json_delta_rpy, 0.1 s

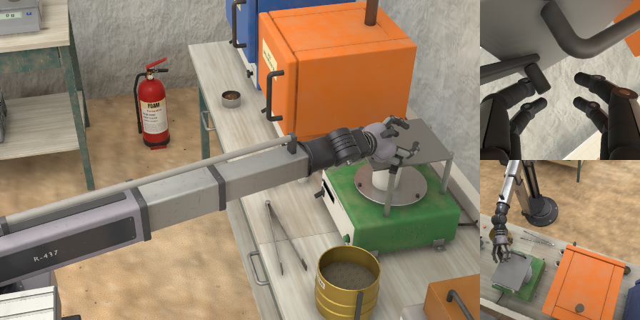R 329 -1006 323, 40 -85 -33, 84 20 50, 37, tips 19 -27 147, 18 26 146, -18 26 147, -18 -26 147. Camera -901 -314 1288, 78 -17 -60, -22 -98 -1

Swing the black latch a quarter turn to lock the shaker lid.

{"arm": {"position": {"x": 1.8, "y": 4.8, "z": 0.7}, "rotation": {"roll": -0.3, "pitch": -0.2, "yaw": 2.1}, "grip": 0.17}}
